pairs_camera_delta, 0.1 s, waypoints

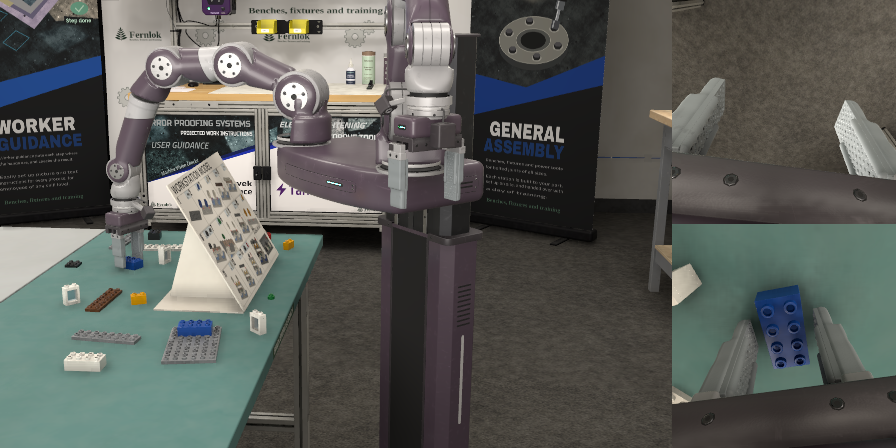R -502 86 2025, -1 97 25, -51 21 -83, 48. L 137 -43 1270, 0 97 24, 84 -13 53, 94. Base. Camera 1360, 0 -97 -25

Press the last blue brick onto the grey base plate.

R: position x=+0 y=+0 z=+0 rotation rx=+0.3 ry=-0.4 rz=-0.4 | L: position x=+0 y=+0 z=+0 rotation rx=-0.1 ry=+0.1 rz=+0.0 | base forward=+0 left=-1 turn_left=+0.1
